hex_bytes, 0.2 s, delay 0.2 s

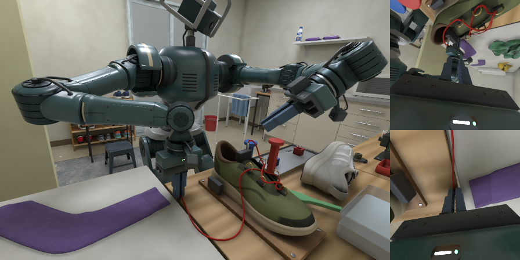R -29 314 420, 0 100 0, -83 0 -56, 5. L 174 112 409, -73 67 10, -13 0 -99, 16. Base. Camera 1129, 1 31 95, 100 -5 0

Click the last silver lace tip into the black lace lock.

8127E76E886388078EFFF800800800800800800DBD800800800
